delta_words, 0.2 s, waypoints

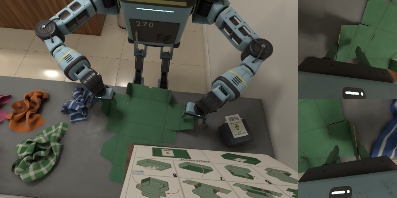R -186 831 386, 20 98 -2, -96 20 19, 55. L 231 829 307, -19 98 4, -96 -20 19, 55. Base. Camera 896, 3 90 44, 100 -3 0

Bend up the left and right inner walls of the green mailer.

R right 22 up 26 near 4 tipaway 0 close 4 L left 22 up 26 away 5 tipaway 0 close 5 B500500500
